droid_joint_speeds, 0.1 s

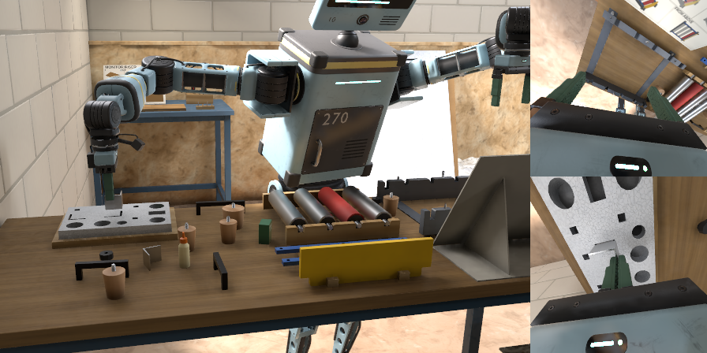R joints 95 119 -94 82 100 -76 -113, 129 -763 951, 0 2 -100, 96 -27 0, 2. L joints 131 42 -90 90 107 -105 50, 500 243 1184, 0 1 -100, 0 -100 -1, 110. Torso joints 464. Base. Camera 1462 -1013 1363, -85 45 -27, 46 89 1

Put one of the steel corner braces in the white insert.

[0.02, -0.03, -0.11, -0.05, 0.02, 0.09, -0.04, 1.00, 0.00, 0.00, 0.00, 0.00, 0.00, 0.00, 0.01, 0.00, 0.000, 0.000, 0.000, 0.00]
